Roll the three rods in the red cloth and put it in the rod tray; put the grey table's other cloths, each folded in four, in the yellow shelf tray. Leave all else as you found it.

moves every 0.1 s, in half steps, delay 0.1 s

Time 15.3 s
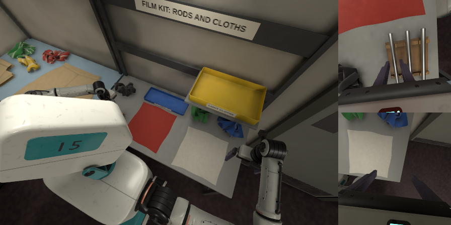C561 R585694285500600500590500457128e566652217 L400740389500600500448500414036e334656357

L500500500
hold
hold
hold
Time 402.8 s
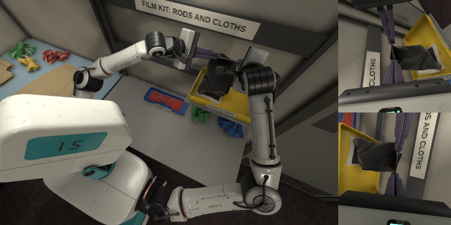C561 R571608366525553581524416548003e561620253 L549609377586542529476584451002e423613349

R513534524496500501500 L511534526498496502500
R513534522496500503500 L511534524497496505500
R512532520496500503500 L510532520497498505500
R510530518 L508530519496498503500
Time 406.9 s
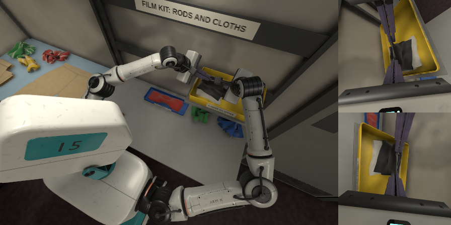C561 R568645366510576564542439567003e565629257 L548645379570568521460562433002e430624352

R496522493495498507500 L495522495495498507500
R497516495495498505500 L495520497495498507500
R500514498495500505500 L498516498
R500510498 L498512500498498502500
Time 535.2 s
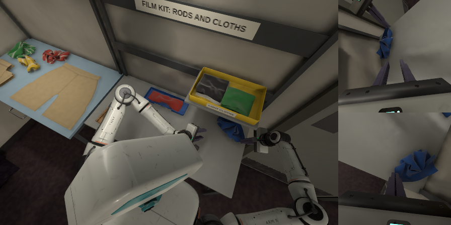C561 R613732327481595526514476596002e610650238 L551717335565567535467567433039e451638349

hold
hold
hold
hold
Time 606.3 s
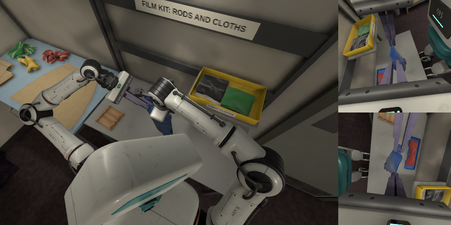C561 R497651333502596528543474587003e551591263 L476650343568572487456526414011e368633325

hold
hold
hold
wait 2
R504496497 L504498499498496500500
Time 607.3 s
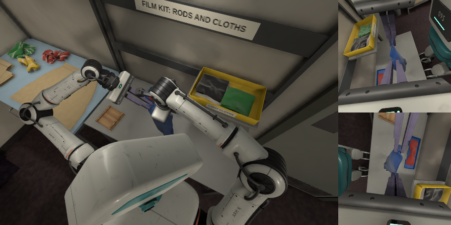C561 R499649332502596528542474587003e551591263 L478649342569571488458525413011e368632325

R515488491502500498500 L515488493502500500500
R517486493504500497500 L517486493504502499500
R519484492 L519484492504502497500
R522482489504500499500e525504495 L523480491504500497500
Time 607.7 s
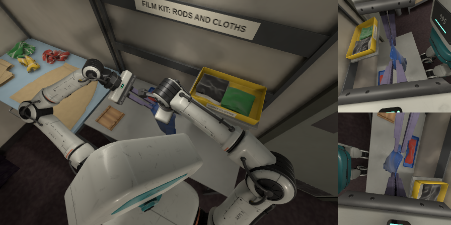C561 R502646331503595530542472586003e554590260 L481646341569571489458528414011e370630325

R527480491504500497500 L527478491504500497500
R530476488504502497500 L531476490505500497500
R532472487505502497500 L530474488505500497500
R536470485507500496500 L534468485505500497500
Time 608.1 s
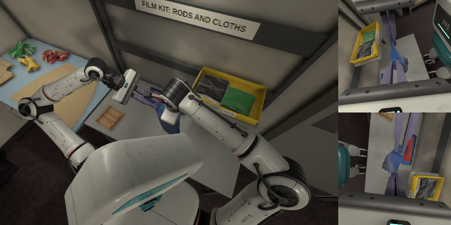C561 R508642328505594533542468585003e559590257 L487641338571570492459531414011e373625326

R538468484507500496500 L540466486507500496500
R542462486507502496500 L544462485509500496500
R546460483507500495500 L544460485509502496500
R547456482509500494500 L548456484509502494500
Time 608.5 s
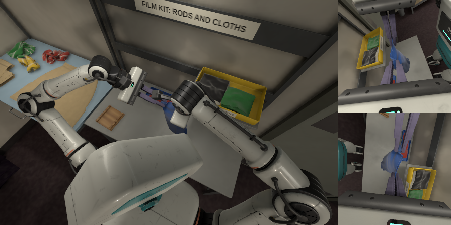C561 R517634325507592538541462583003e565590251 L496633335572569496459537417011e379618327

R551454482511502494500e533508473 L550454484509500494500
R554450483511502494500e531510471 L552450484511500494500e539466502
R556448483511500494500e526506464 L556448483513500493500
R558444482513500493500e522504459 L556446483513500491500
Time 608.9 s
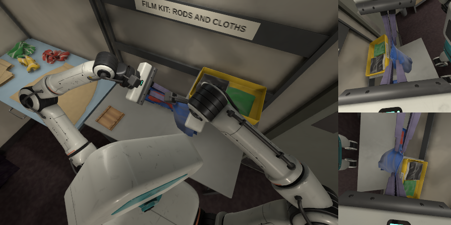C561 R528623321511588545540454580003e571591244 L508623331575566500460545420011e387609327

R558440482515500491500e520504459 L556440483515500491500
R558436482516500491500e516502460 L556436485516500491500
R558436484516502491500e515504460 L558434484516500491500
R558436484516502491500e513504465 L558434486518498490500e553472491
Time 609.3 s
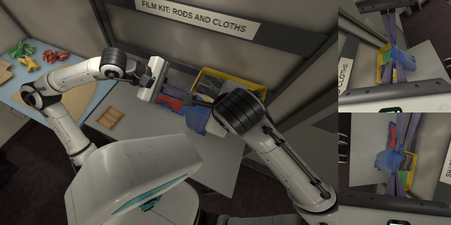C561 R541610317516582555536443574003e576592235 L520609328579561507463556426011e397600324

R558436486516502489500e514506467 L556436487518498490500
R559438490518502488500e515508471 L557440491516500491500
R559442490518500490500e515510473 L558442493516500491500
R560448492516500491500e515510475 L558448495516500491500
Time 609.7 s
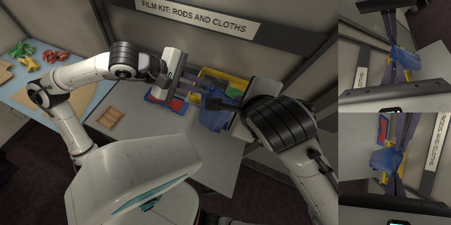C561 R554596314523573565532431565003e579593228 L533596325582555515467567434011e409594321

R560454496515502491500 L558454496516500491500
R562456502515502491500e520516496 L562458502515500491500
R567458507513502493500e521520504 L567458507513500493500
R568464513511502494500 L566464513513500493500
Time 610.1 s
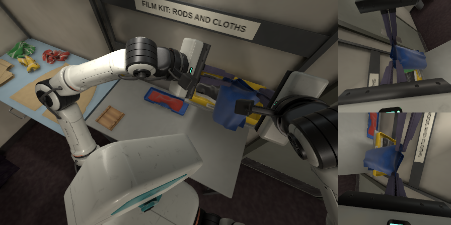C561 R567586313527564572528423557003e583596225 L546585325585548521471576442011e421589317

R562470516511502494500 L560470517513498493500
R549478521511502494500 L549478523511498494500
R542486524509500494500 L542486526507500495500
R534492528505500497500 L534494528505500495500
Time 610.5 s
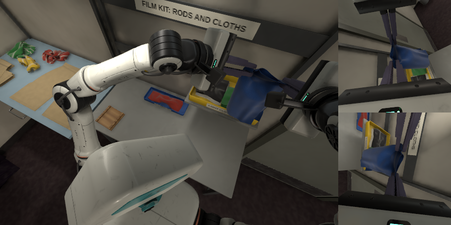C561 R580580317531557576525418551003e586599226 L559580329587543525474582449011e434588314

R526498529504500497500 L526500529504500497500
R520502529504500497500 L520502529504500497500
R520502527504500497500 L518502527
R519504525504500499500e505502503 L517504525
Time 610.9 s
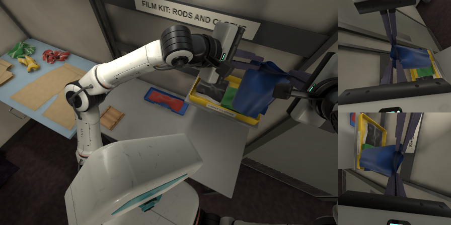C561 R585580324531555578524416549003e587601228 L564579335588540526476584451011e440590316

R515504524 L517506523502500500500
R512504520502500500500 L513506522
R510506518 L510504520
R509506516502500500500 L510504518
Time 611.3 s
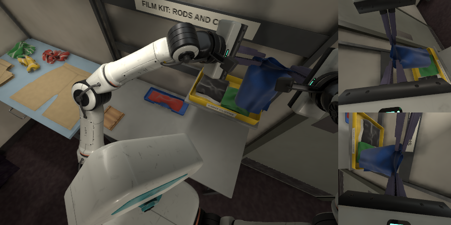C561 R589581329532553578523415548003e588601230 L568581340588540526476584452011e443592318

R509504515 L509506515502498500500
R509504513 L507504513
R506504511 L504504511
R504502507
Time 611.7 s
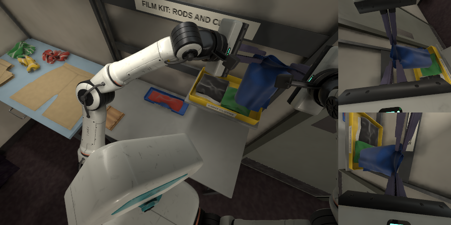C561 R591582332532553579523415547003e589602231 L570581343588539527477585452011e446593319

L501502504
hold
L500500500
hold
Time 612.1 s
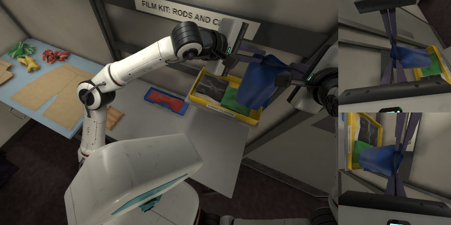C561 R591582332532553579523415547003e589602232 L570582344588539527477585452011e446593319

hold
hold
hold
R500500500
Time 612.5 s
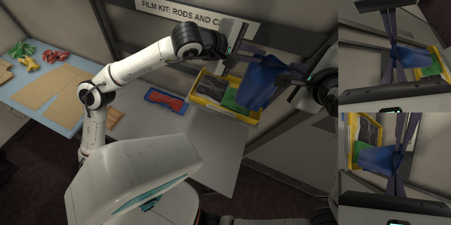C561 R591582332532553579523415547003e589602232 L570582344588539527477585452011e446593319

hold
hold
hold
hold
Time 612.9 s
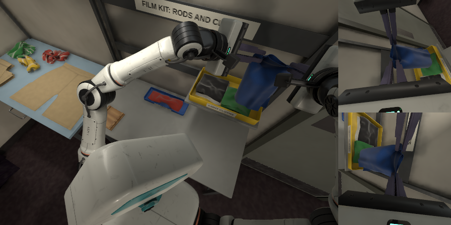C561 R591582332532553579523415547003e589602232 L570582344588539527477585452011e446593319

hold
R500504500502498502500 L498502498502500502500
R498506500 L496504499502498502500
R498508500502496502500 L495506497502496502500
R496508503500494500500 L495506497500494502500
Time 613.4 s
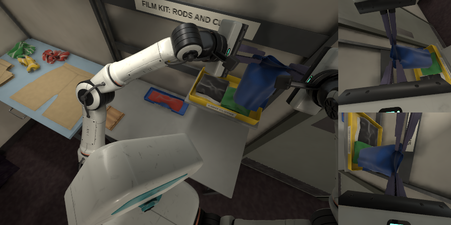C561 R591583333530552580523415547003e590603231 L569582343587540528477585453011e445593319

R496510503500492500500 L495508495498492500500
R498512502500492500500 L495510495498492500500
R498514502500492500500 L495510497500492500500
R497516505498490498500 L493510497500492500500
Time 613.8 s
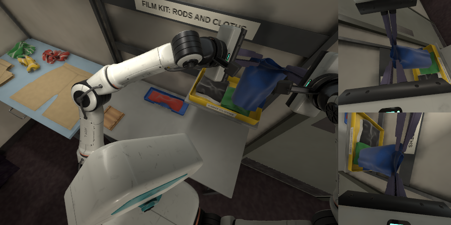C561 R590586333526552581521415548003e592605231 L568584342586540533479585451011e444591317

R497518505498490498500 L493514497500492498500
R499520504500492500500 L495518497500492500500
R499524504500494500500 L498520498500494500500
R503526504500494500500 L502524500498496500500
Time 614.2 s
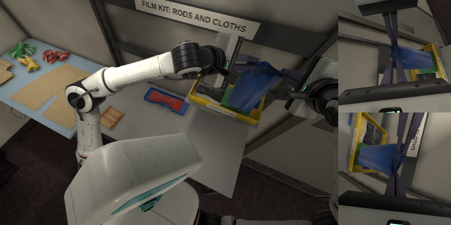C561 R590590334521553582517415550003e594608230 L567588342584539538483585450011e441589315

R504526507e510514490 L503526505498496500500
R504528511 L504526509
R507528513 L506526511e500500500
R509528516498500500500 L510526518
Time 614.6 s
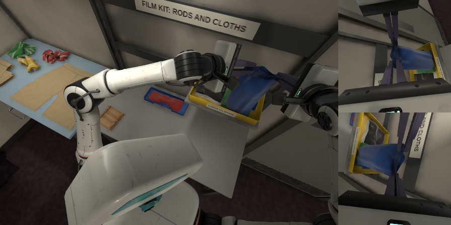C561 R591596336519553583516415550003e597611229 L568593343583540539484584449011e441589315

R513526522 L513528524
R516526527498502500500 L516528527498502500500
R516526527498504500500 L516528529496504501500
R516526527498504500500 L516526529496504501500
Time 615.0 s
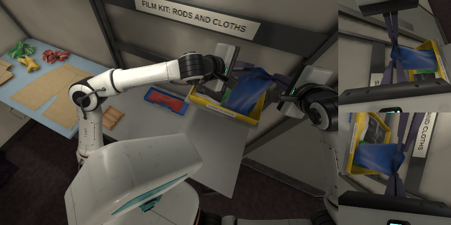C561 R593602341520554582517416551003e598613231 L571599348583540538483584448011e442591317

R513528526498504500500 L514528530498504500500
R513530526496504501500 L516530529498504500500
R514528528496506501500 L515528534498504500500
R514528528498506502500e496498513 L514530532496506503500
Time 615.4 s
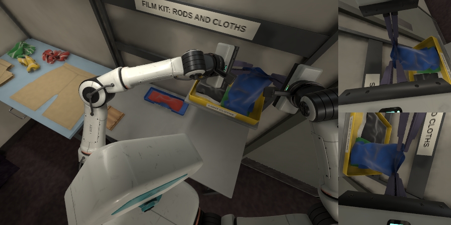C561 R597608347522556580519417553003e598614234 L575605355584542534481583447011e445596323

R513530526498504502500 L516530529496506501500
R513528524498504500500 L516530527496504501500
R515528524496506501500 L514528528496504501500
R513528522496506501500 L514528528496504501500
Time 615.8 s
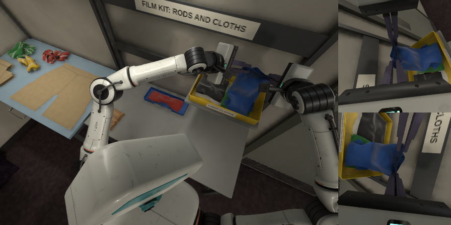C561 R600615353525558578522419554003e598615238 L578612362585544530477581446011e449602329

R511526522496504501500 L513528526496504501500
R512526520496502503500 L513526522496504503500
R512524518496502503500 L510524520496504503500
R509522516496504501500 L510524518
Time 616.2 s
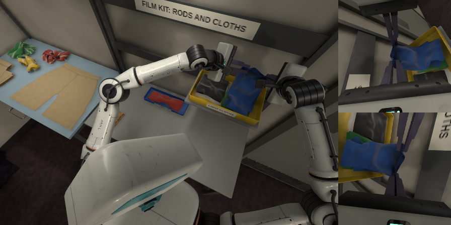C561 R602621357526561575525421556003e597616242 L581618367585546526474579444011e453608333

R507522515496504501500 L507522517496502501500
R507518513496502501500 L507520515496502501500
R506516511496502503500 L509518513496502503500
R506516509 L508516511
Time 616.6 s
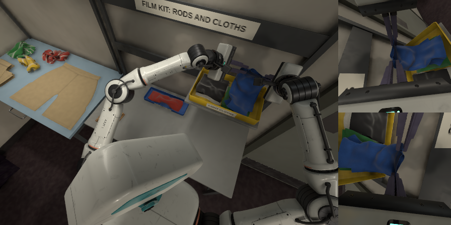C561 R604625361527563573527423557003e597616245 L582623371585547523473577442011e456612335

R505514507498502500500 L506514511498502500500
R504512507496502501500 L504512509498502500500
R502510508 L502512508496500501500
R503510505 L504510507496500501500
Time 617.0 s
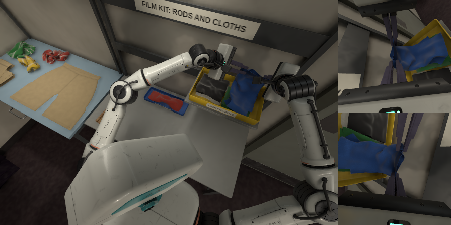C561 R605628363527565571529424559003e596617248 L584626373585549521471576441011e458615336

R503508504498500502500 L503508504
R503506504 L503506504
R501504504 L501506506500500502500
R501504504498502500500 L501506504498502502500
